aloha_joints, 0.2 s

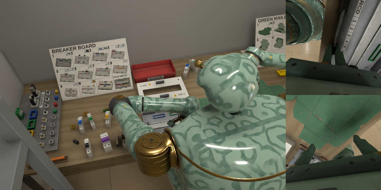R joints 89 73 -77 135 -129 115 -114, 361 -292 952, 0 0 -100, -67 -74 0, 110. L joints 82 14 -100 122 101 -106 48, 299 8 827, 0 0 -100, 99 -12 0, 11. Torso joints 281. Base. Camera -211 337 1761, 65 -17 -74, -30 -95 -5
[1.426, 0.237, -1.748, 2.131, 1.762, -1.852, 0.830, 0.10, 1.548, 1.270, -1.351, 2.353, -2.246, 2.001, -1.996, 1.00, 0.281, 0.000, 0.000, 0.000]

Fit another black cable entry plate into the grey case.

[1.425, 0.236, -1.748, 2.128, 1.762, -1.852, 0.828, 0.25, 1.547, 1.270, -1.352, 2.352, -2.246, 2.000, -1.996, 1.00, 0.281, 0.000, 0.000, 0.000]
